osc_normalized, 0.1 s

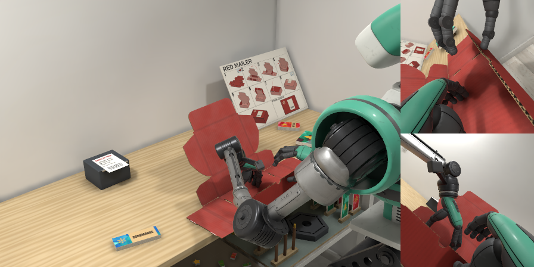R 414 -46 907, 66 29 -69, 63 30 72, 52, tips 16 15 124, 21 82 125, 4 82 125, -12 83 121, -28 85 109. L 494 32 837, 9 0 -100, -14 99 -1, 76, tips 15 -2 124, 21 -93 126, 4 -92 125, -12 -93 122, -28 -94 107. Base. Camera -409 977 1644, 70 -58 -42, -65 -76 -3

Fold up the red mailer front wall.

[0.037, 0.001, -0.013, 0.000, 0.000, 0.000, 0.21, -0.001, -0.006, 0.002, 0.000, 0.000, 0.000, 0.000, 0.000, 0.000, 0.000, 0.000, 0.000, 0.000, 0.000, 0.000, 0.000, 0.000, 0.000, 0.000, 0.000, 0.000, -0.52, 0.000, 0.000, 0.000, 0.001, 0.007, -0.002, 0.000, 0.000, 0.000, 0.000, 0.000, 0.000, 0.000, 0.000, 0.000, 0.000, 0.000, 0.000]
